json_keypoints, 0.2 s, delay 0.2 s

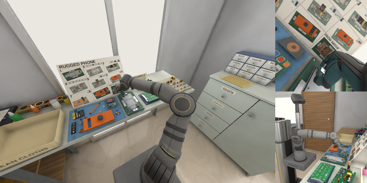R 549 -21 878, 0 -1 -100, 100 -3 0, 8, tips 14 25 91, 15 54 92, 6 37 62. Base. Camera 16 119 1351, 69 -35 -63, -46 -89 0
{"arm": {"points": [548.8, -19.7, 998.1, 535.0, -20.1, 878.1, 562.8, -21.0, 878.1], "thumb": [14.5, 24.8, 90.8], "index": [14.7, 53.6, 91.6], "middle": [5.7, 36.8, 62.4]}, "base": [0.0, 0.0, 0.000]}

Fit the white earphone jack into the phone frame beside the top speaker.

{"arm": {"points": [529.1, 69.2, 1001.9, 515.1, 68.8, 881.9, 543.0, 69.3, 881.9], "thumb": [14.6, 24.5, 90.9], "index": [14.8, 53.6, 91.6], "middle": [5.7, 36.9, 62.2]}, "base": [0.0, 0.1, 0.000]}
